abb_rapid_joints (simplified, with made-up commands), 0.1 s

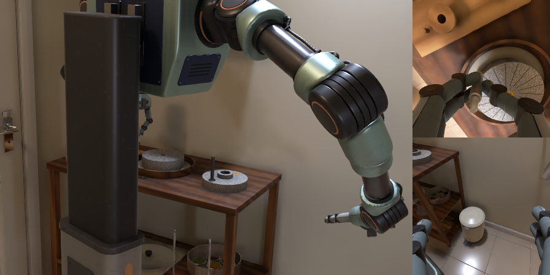R joints -50 65 95 0 30 126, 356 -411 988, 72 51 -47, 61 -79 7, 126, tips 0 -75 146, 12 74 147, -12 74 147. L joints 13 45 76 44 -92 155, 459 542 999, 0 0 -100, 97 -26 0, 1, tips 0 8 145, 12 -8 146, -12 -11 147. Torso joints 904. Base. Camera -772 -912 1490, 72 65 -26, 68 -73 5
T_ROB_R: MoveAbsJ [-50.0,64.7,94.7,0.5,30.1,126.1], v10, fine, tool0;
T_ROB_R: g_MoveTo 126.1;
T_ROB_R: Set_thumb [0.0,-74.9,145.6];
T_ROB_R: Set_index [11.5,73.6,146.7];
T_ROB_R: Set_middle [-11.5,73.6,146.7];
T_ROB_L: MoveAbsJ [13.0,45.4,75.6,44.1,-92.5,154.8], v10, fine, tool0;
T_ROB_L: g_MoveTo 0.8;
T_ROB_L: Set_thumb [0.0,8.0,145.0];
T_ROB_L: Set_index [11.5,-8.5,145.8];
T_ROB_L: Set_middle [-11.5,-11.3,146.7];
Set_torso [903.9];
Set_base [0.0,0.0,0.0];

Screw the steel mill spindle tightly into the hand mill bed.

T_ROB_R: MoveAbsJ [-50.0,64.7,94.6,0.5,30.2,126.0], v10, fine, tool0;
T_ROB_L: MoveAbsJ [17.7,38.4,77.0,36.7,-97.3,158.6], v400, fine, tool0;
T_ROB_L: g_MoveTo 0.0;
T_ROB_L: Set_thumb [0.0,-3.4,139.8];
T_ROB_L: Set_index [11.5,-1.8,143.3];
T_ROB_L: Set_middle [-11.5,0.6,141.7];
